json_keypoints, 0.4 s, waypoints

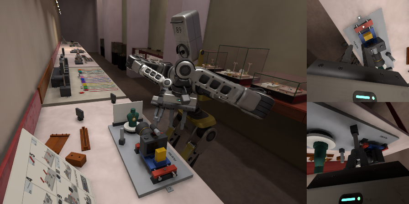R 325 134 937, 50 41 -76, -64 77 0, 12. L 379 380 1052, 0 0 -100, 76 -65 0, 30. Base. Camera 709 805 1354, -43 -82 -38, -89 44 7
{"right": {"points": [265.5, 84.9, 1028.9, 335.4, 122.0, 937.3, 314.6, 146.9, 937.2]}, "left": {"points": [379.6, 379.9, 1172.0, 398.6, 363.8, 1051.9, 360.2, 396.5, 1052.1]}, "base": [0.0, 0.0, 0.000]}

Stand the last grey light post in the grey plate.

{"right": {"points": [266.1, 84.7, 1018.3, 332.1, 126.4, 926.6, 319.1, 142.0, 926.6]}, "left": {"points": [379.8, 379.8, 1171.9, 398.9, 363.7, 1051.9, 360.4, 396.4, 1052.0]}}
